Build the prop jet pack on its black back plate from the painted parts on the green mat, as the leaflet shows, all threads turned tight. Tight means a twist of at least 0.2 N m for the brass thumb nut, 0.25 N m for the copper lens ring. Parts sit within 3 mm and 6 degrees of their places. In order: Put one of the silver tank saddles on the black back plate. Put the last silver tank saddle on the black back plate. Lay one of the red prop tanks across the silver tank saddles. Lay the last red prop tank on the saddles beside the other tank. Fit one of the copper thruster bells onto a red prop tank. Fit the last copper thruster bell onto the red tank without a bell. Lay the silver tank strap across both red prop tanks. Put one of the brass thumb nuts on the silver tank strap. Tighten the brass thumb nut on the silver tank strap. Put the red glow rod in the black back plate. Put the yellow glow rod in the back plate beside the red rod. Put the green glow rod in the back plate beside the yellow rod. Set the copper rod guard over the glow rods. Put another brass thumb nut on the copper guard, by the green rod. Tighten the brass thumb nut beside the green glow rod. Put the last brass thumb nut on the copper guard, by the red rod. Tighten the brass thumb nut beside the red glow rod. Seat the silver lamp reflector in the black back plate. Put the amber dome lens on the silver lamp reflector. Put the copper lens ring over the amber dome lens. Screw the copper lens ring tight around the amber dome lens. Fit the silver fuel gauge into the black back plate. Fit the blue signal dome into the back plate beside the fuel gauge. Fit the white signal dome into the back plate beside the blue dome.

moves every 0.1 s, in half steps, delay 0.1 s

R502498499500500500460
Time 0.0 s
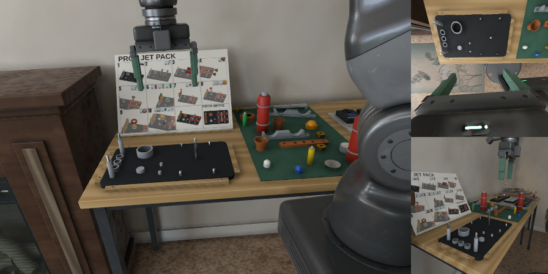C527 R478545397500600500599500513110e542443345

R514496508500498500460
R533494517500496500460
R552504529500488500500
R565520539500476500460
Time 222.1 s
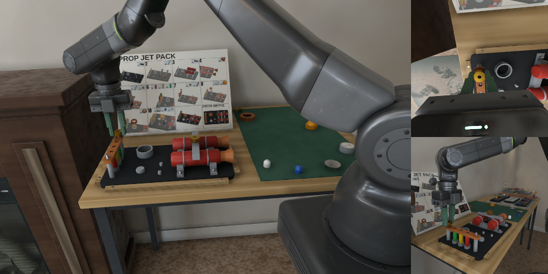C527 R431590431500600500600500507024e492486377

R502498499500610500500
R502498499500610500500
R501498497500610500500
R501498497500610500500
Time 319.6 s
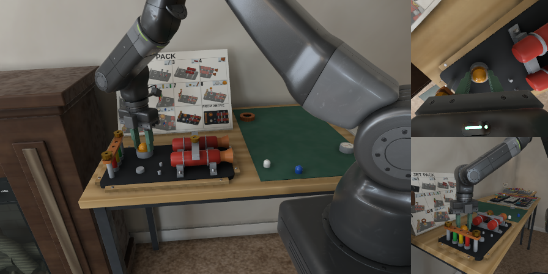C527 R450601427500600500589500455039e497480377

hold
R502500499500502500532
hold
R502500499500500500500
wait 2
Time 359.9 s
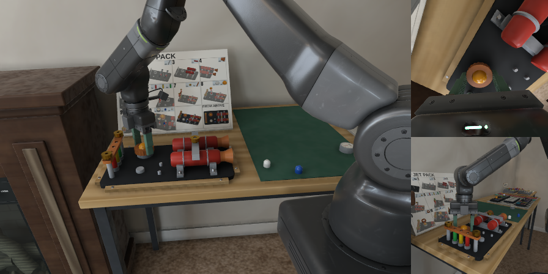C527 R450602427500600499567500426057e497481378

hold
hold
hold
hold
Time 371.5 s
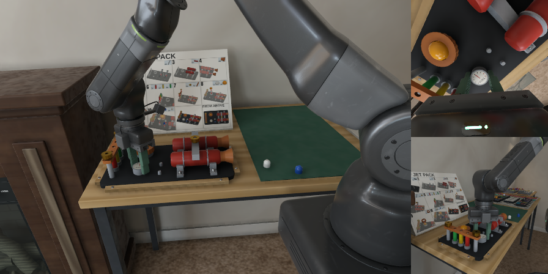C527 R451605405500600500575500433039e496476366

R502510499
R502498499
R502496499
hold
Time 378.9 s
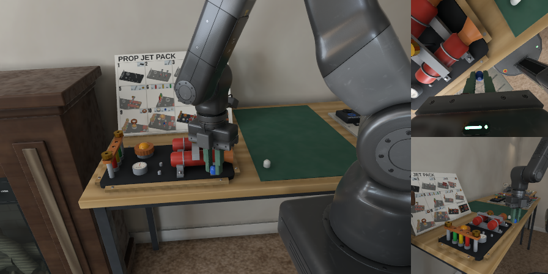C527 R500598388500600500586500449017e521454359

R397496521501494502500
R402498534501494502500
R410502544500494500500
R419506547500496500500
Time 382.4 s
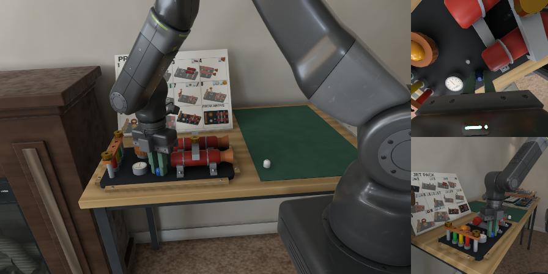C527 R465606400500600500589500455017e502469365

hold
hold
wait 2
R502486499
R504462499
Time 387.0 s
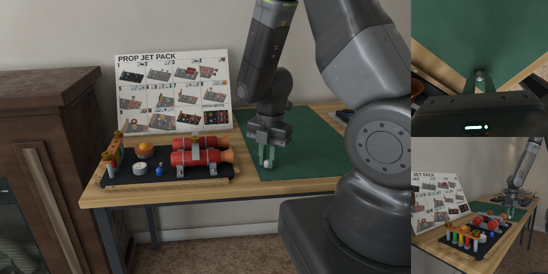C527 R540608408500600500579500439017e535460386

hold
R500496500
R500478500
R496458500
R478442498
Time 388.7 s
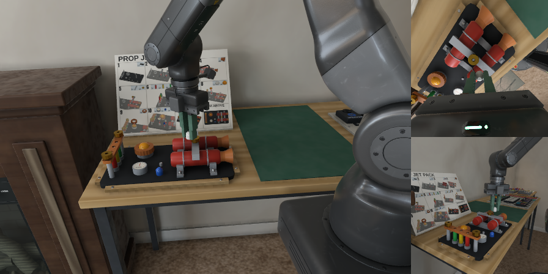C527 R484584410500600500576500435017e524454364

R413532504501502502500
R432554503
R456566502
R478562500
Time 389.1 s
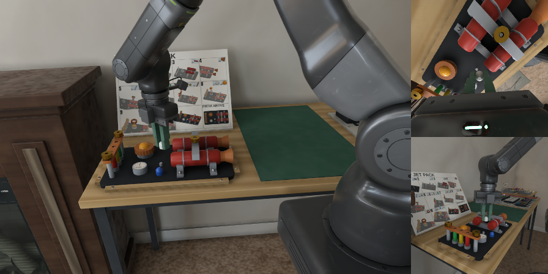C527 R468591411501600500575500434017e510463366

R496546500
R502522499
R502504499500502500500
hold
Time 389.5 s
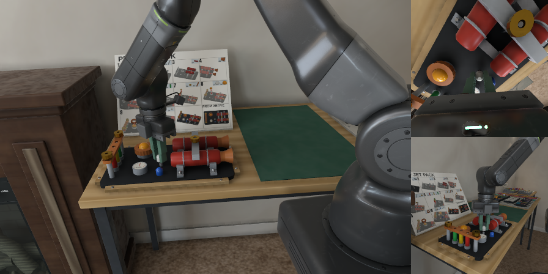C527 R465601411500600500575500434017e504469369

hold
hold
hold
R504498499
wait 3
R502506499
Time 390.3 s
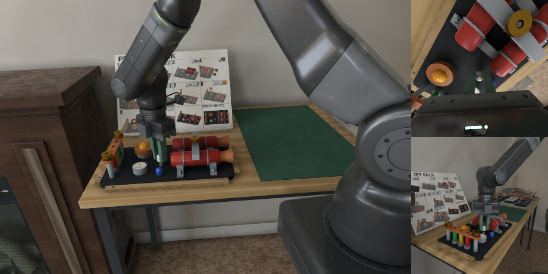C527 R465601411500600500574500433017e504469369

R502514499
R502516499
R502516499
R502514499
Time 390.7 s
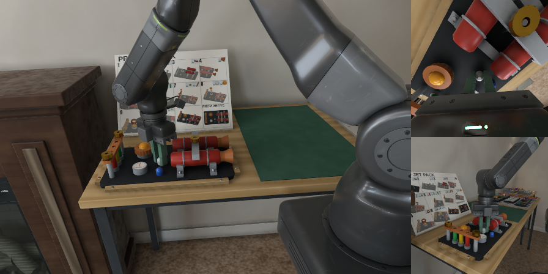C527 R465604411501600500574500433017e503471370

R502512499
R502514499
R502518499
hold
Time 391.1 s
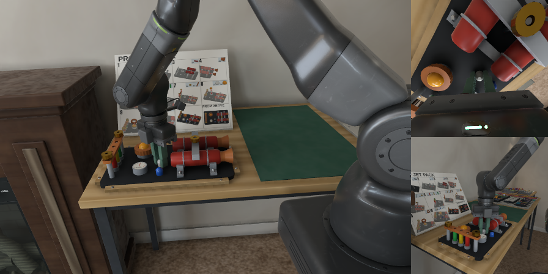C527 R465605411500600500574500433017e502472371

hold
R504522499
R504524499
R504524499
hold
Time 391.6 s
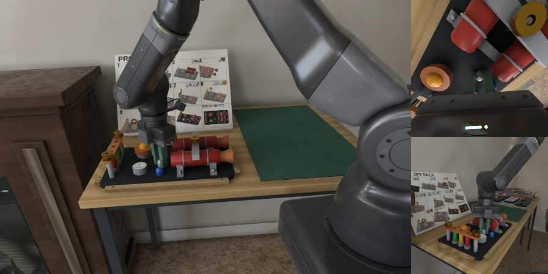C527 R465606411500600501574500433017e501472371

hold
R502510499
R502500499
R502496499
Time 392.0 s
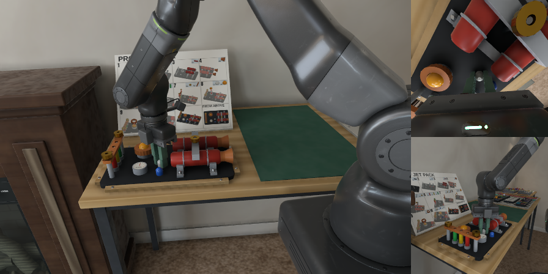C527 R465606411500600500574500433017e502472371

hold
hold
R502496499500500500510
R502496499500500500509
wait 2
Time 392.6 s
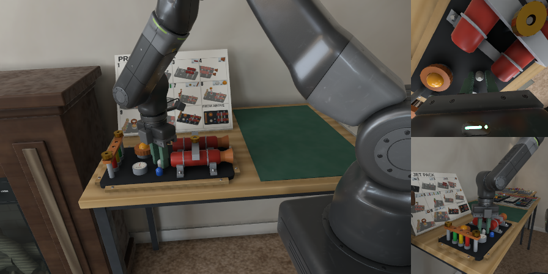C527 R465606411500600500574500433027e502472370

R503488497
R504468499
R506444500
R512420504
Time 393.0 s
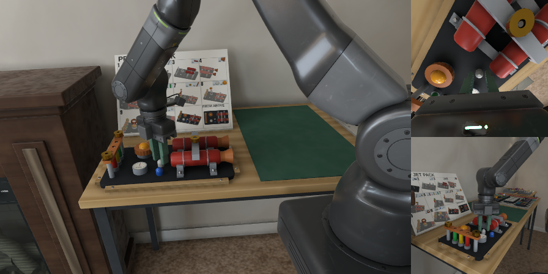C527 R465602411500600500574500433026e503470370

R528410511
R546412519
R564424527
R580440533
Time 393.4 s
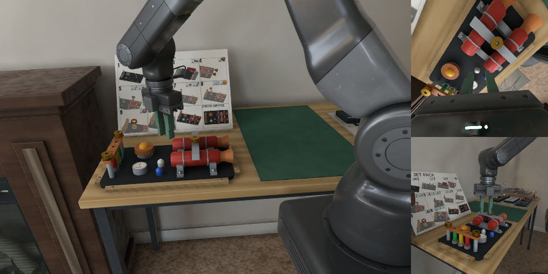C527 R472582414500600500574500433026e515460366

R587454537
R593466539
R590474538500500500500
R582482534
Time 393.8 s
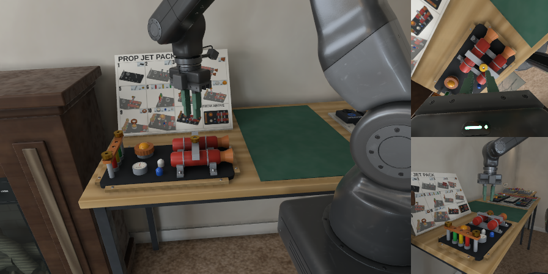C527 R492573423500600500574500433026e529452366

R564494527
R541508516
R520512507
R509506501
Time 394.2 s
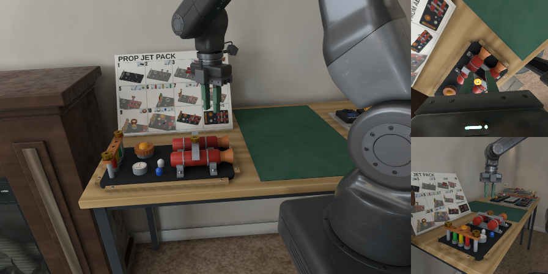C527 R503572428500600500574500433026e536451368

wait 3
R501500497500500500540
R502500499500500500540
R502498499500500500540
R502498499500500500540
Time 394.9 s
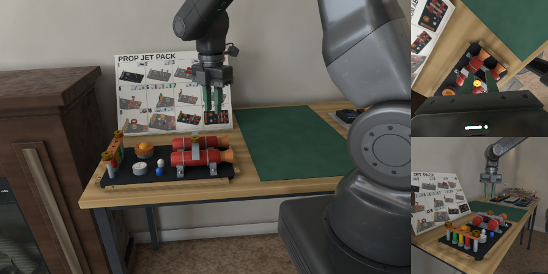C527 R504573428500600500574500433026e535451369

R501498497500500500540
R501498497500500500540
R502498499500500500540
R502500499500500500535
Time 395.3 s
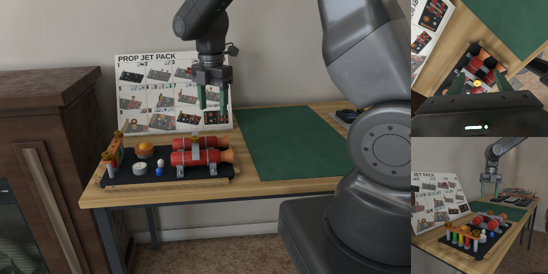C527 R504573428500600500574500433066e535451369

hold
hold
hold
hold
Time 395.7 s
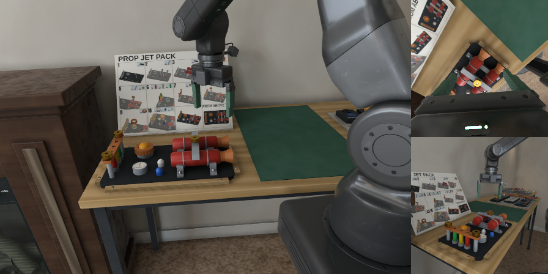C527 R504573428500600500574500433109e535451369

hold
hold
hold
hold
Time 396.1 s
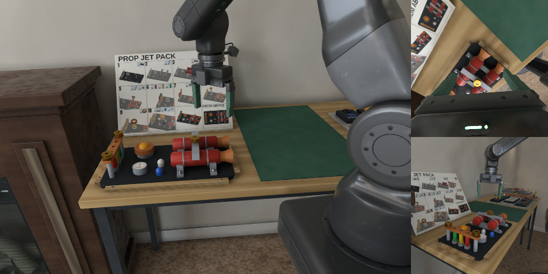C527 R504573428500600500574500433109e535451369

hold
hold
hold
hold
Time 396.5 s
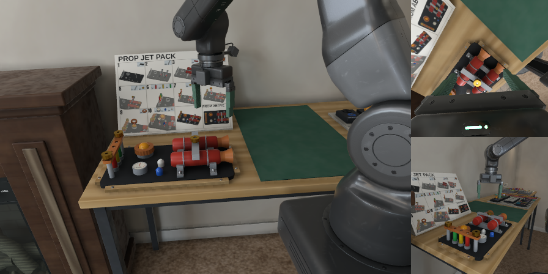C527 R504573428500600500574500433109e535451369

done
